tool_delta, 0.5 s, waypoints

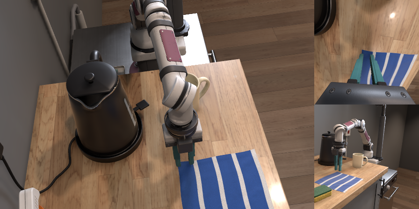R -9 786 463, 0 100 0, 99 0 13, 20. Camera 816, -7 77 63, 100 10 0

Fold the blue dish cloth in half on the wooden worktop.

R506498511500500500500
